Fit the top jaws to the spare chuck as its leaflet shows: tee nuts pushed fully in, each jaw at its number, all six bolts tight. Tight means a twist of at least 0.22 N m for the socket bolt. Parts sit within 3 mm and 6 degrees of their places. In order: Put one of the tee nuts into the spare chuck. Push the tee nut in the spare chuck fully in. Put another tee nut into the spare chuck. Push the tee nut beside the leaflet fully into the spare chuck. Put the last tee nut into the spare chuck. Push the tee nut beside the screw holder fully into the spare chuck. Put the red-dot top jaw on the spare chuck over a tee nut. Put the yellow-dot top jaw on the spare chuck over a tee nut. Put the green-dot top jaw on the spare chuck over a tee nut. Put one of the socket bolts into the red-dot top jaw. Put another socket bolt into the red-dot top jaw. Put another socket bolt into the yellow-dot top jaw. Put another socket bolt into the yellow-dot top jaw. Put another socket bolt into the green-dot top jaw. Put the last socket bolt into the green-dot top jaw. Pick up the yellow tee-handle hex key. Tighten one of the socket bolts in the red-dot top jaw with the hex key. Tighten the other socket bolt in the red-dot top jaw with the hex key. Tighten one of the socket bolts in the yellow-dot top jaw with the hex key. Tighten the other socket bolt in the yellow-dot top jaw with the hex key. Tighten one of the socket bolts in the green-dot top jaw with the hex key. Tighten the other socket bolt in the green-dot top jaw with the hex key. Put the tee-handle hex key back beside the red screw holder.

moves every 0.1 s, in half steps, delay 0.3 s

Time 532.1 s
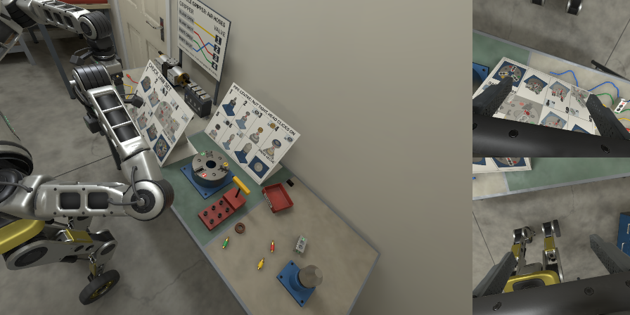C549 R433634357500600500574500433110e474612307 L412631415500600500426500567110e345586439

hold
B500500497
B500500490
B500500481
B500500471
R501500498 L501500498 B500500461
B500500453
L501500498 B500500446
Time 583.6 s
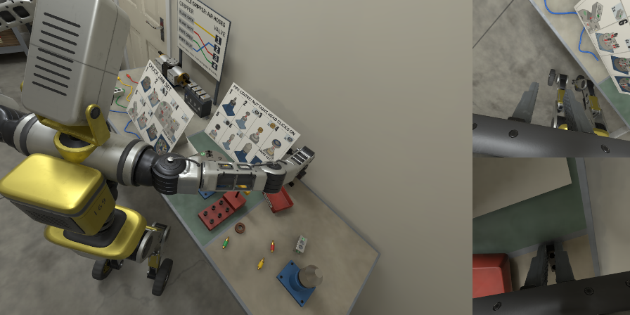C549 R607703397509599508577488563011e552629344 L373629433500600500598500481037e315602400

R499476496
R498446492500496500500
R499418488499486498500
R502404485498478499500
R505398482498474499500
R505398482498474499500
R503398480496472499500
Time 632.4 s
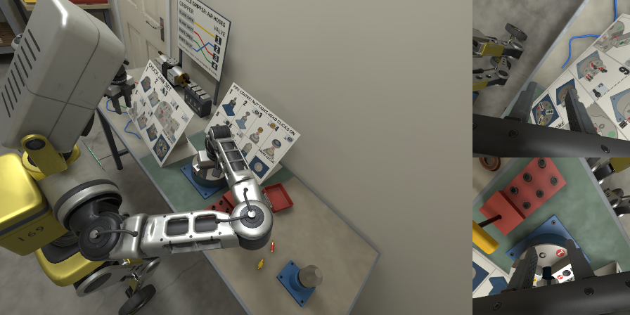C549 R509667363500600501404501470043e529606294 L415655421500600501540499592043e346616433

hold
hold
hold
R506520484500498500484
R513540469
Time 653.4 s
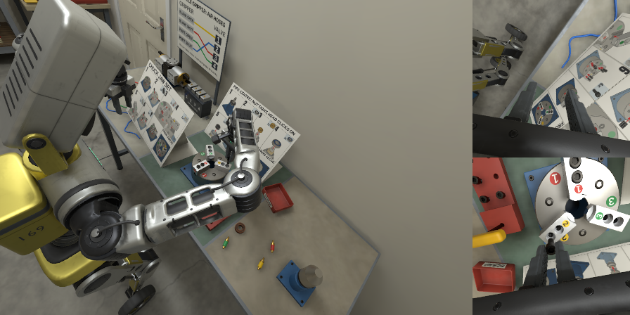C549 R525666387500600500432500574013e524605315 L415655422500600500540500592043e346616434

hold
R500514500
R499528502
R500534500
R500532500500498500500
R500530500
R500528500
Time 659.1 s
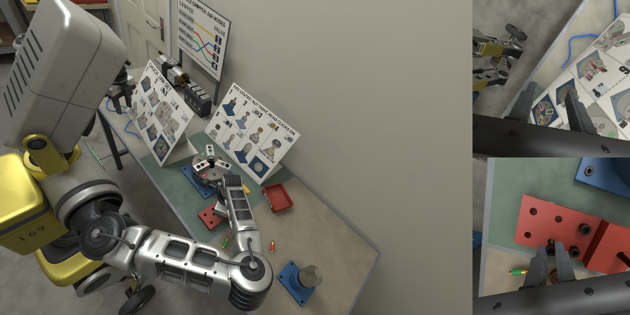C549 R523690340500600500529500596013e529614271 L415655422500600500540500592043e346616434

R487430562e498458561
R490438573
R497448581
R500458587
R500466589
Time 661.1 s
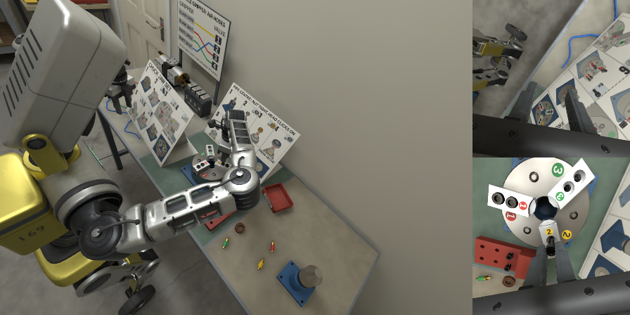C549 R520672388500600500530500595013e524606317 L415655422500600500540500592043e346616434

R500520500
R500510500
hold
hold
R500500500500500500514
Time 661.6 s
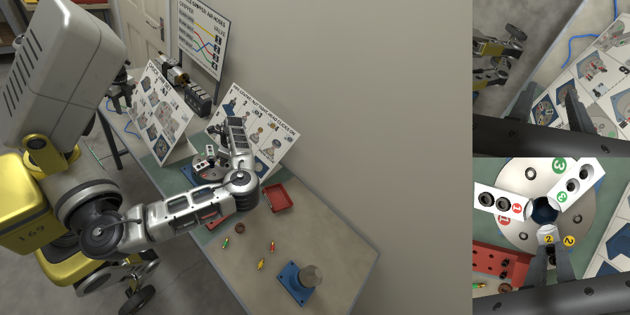C549 R520677388500600500530500595013e524609318 L415655422500600500540500592043e346616434

hold
hold
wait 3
R499480492500496500500
R497458479500490500500e502472476
R496448455501478498500
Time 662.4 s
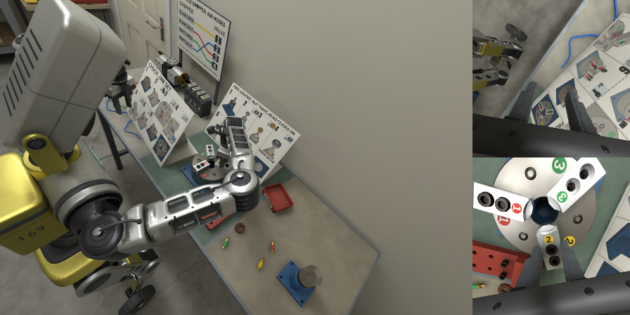C549 R520677388500600500530500595027e524609318 L415655422500600500540500592043e346616434

R496454431500466500500
R498468419500456500500
R502486418500448500500
R506514429497444500500
R508538438497444500500
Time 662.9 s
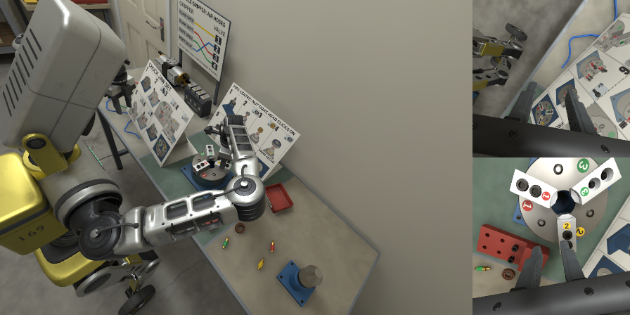C549 R519666376500600501510499599027e527603302 L415655422500600500540500592043e346616434

R510556451499448502500
R512566461500452500500
R513572469500454500500
R511570475500458500500e503524487
R508558481500466500500e502518491
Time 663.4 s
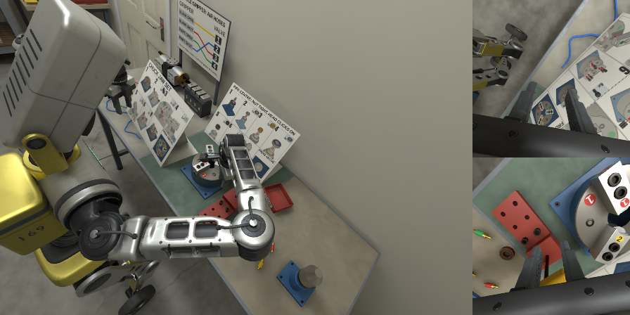C549 R521675359500600500460500591027e530610287 L415655422500600500540500592043e346616434

R509540487500476500500
R505522491500488500500
hold
hold
hold
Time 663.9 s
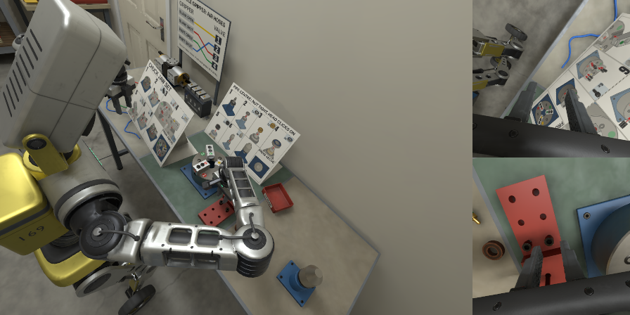C549 R524690353500600500432500574027e531615284 L415655422500600500540500592043e346616434

hold
R500512500
R499526502
R502528501
R502522501
R500514500
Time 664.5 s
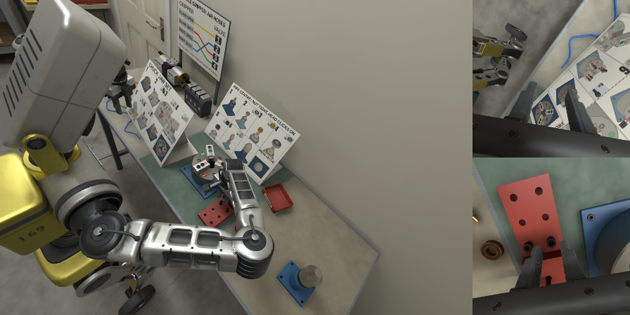C549 R524693353500600500432500574027e531616285 L415655422500600500540500592043e346616434

hold
hold
hold
R500498500500498500473
hold
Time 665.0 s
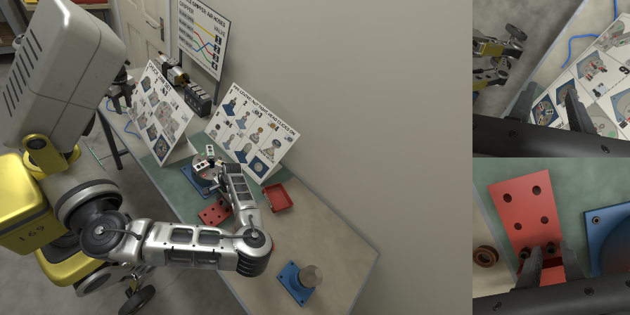C549 R524696353500600500432500574027e531618286 L415655422500600500540500592043e346616434

R500500500
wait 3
R500476500
R496450502
R485428511
R475416523
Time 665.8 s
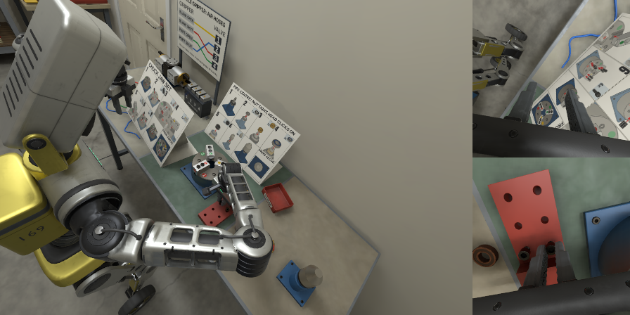C549 R524696353500600500432500573013e531617285 L415655422500600500540500592043e346616434

R468414541e492456540
R463420555
R463432571
R466448584500502500500
R469464595
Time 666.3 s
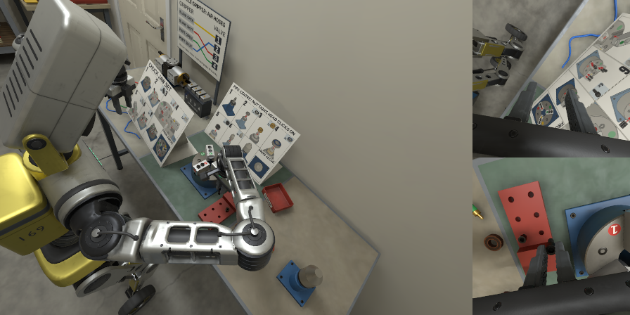C549 R517672362500600500432500573013e530607292 L415655422500600500540500592043e346616434

R470478600
R473488603
R476490603
R479494602
R483500594
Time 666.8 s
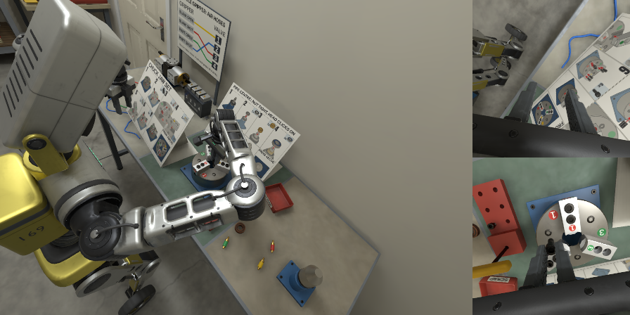C549 R509663385500600499432500574013e522603318 L415655422500600500540500592043e346616434

R492516564
R500528534
R502522513
hold
hold
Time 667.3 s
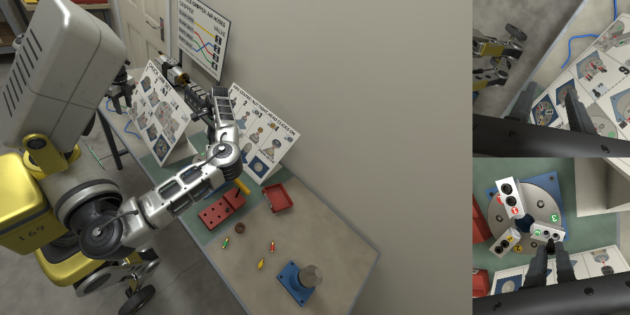C549 R505664408500600500432500574013e512607337 L415655422500600500540500592043e346616434

hold
R503514500
R503528500
R500534500
R500532500
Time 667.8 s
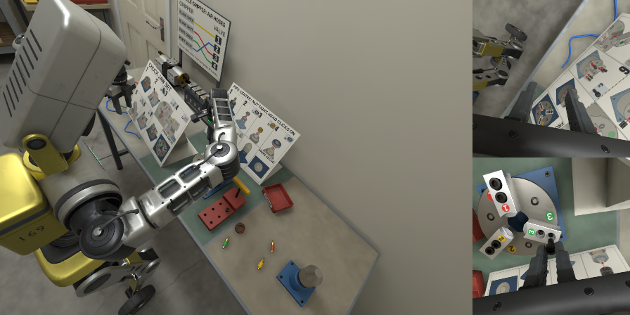C549 R505667409500600500432500574013e512608337 L415655422500600500540500592043e346616434

R500530500
R500526500
R500518500
R501512498
hold
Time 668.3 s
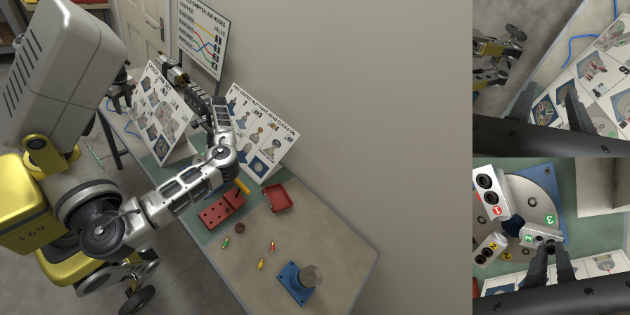C549 R505675409500600500432500574013e512612338 L415655422500600500540500592043e346616434

hold
R500500500498498499514
hold
R500500500500500500500
hold
